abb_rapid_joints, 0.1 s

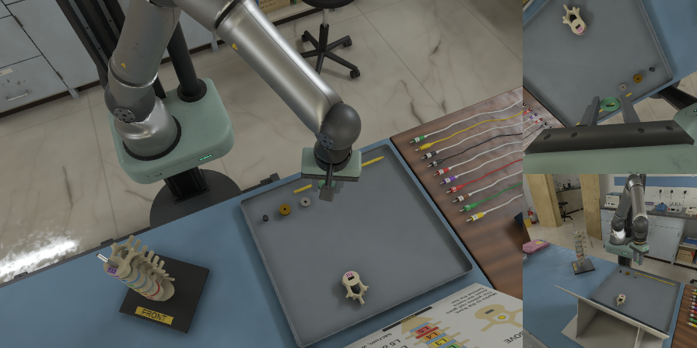R joints -62 26 -28 100 14 58 58, 423 335 167, 0 0 -100, -48 -88 0, 36. Torso joints 472. Base. Camera 732 115 904, -47 12 -87, 37 92 -7
MoveAbsJ [-62.4,25.9,-27.6,99.5,14.2,58.0,58.2], vmax, fine, tool0;
g_MoveTo 36.4;
Set_torso [472.2];
Set_base [0.0,0.0,0.0];

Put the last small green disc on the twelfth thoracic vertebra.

MoveAbsJ [-60.5,20.8,-29.6,102.4,11.7,60.1,56.6], vmax, fine, tool0;
g_MoveTo 0.0;
Set_base [0.0,-0.1,0.0];
